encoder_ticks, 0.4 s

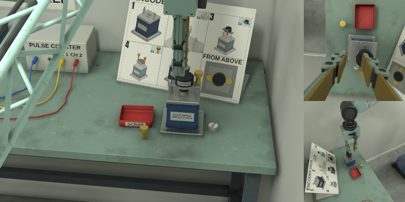R joints 13 63 54 0 64 81, 1040 -237 226, -1 0 -100, 100 -7 -1, 38. Torso joints 250. Base. Camera -159 -307 909, 82 10 -56, 12 -99 0
2199,2764,2658,2050,2775,2964,38,250,0,0,2048

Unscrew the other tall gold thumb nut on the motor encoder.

2222,2832,2520,2047,2840,3186,38,250,0,0,2048
